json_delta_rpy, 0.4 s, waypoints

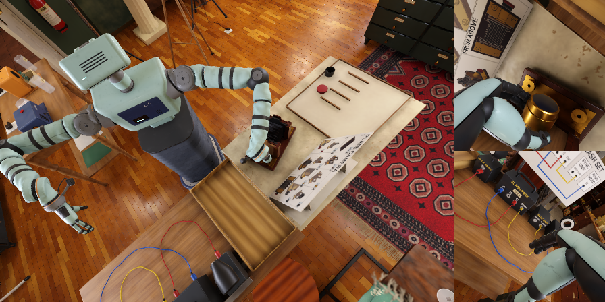R 460 -341 320, 0 0 -100, 98 17 0, 81, tips 13 -10 103, 18 89 104, 3 90 105. L 410 418 104, -70 -2 -71, -62 -49 62, 39, tips 13 -12 104, 20 -65 105, 5 -65 105. Base. Camera 788 295 1037, -45 -3 -89, 34 92 -20

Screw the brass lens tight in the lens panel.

{"right": {"position": {"x": -0.4, "y": 0.2, "z": 0.3}, "rotation": {"roll": -0.1, "pitch": 0.2, "yaw": -0.3}, "thumb": {"thumb_x": 0.0, "thumb_y": 0.1, "thumb_z": 0.0}}, "left": {"position": {"x": 1.7, "y": 0.5, "z": -1.6}, "rotation": {"roll": -22.4, "pitch": 25.5, "yaw": -5.0}, "grip": 0.30, "thumb": {"thumb_x": 0.0, "thumb_y": -16.9, "thumb_z": -3.0}, "index": {"index_x": -1.0, "index_y": 7.0, "index_z": -0.9}, "middle": {"middle_x": 0.0, "middle_y": 8.0, "middle_z": -1.9}}, "base": {"forward": 0.1, "left": -0.1, "turn_left": 0.0}}
